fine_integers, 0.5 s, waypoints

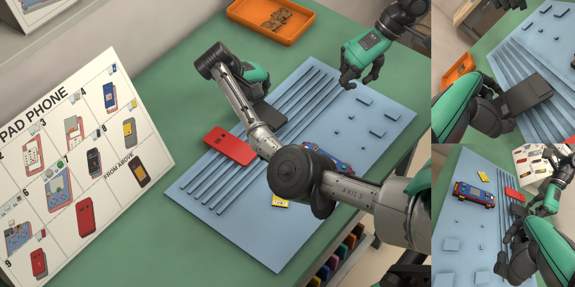R 405 -166 90, 0 1 -100, 43 90 1, 6, tips 17 32 106, 18 62 108, 6 43 74, -10 40 66, -21 39 59. L 578 -9 46, 0 0 -100, 9 100 0, 29, tips 15 -17 124, 15 -78 125, 6 -44 64, -10 -41 57, -22 -41 52. Base. Camera -29 835 1180, 41 -48 -78, -77 -64 -1
40454,-16646,8975,-6909,-30635,-85,614,1725,3161,10630,1779,6234,10786,642,4316,7407,-1011,3967,6605,-2122,3920,5934,57793,-889,4561,-1404,-31342,5,2949,1518,-1659,12416,1486,-7805,12517,640,-4411,6390,-1003,-4133,5663,-2174,-4128,5174,0,0,0

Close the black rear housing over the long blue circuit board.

40455,-16650,8976,-6910,-30635,-84,616,1717,3157,10631,1775,6284,10750,636,4336,7407,-1016,3976,6599,-2094,3910,5940,55852,-724,7218,-1207,-31320,-47,1501,1567,-3447,12116,1660,-6057,12245,640,-4453,6316,-997,-4264,5553,-2147,-4161,5088,-5,-6,-3
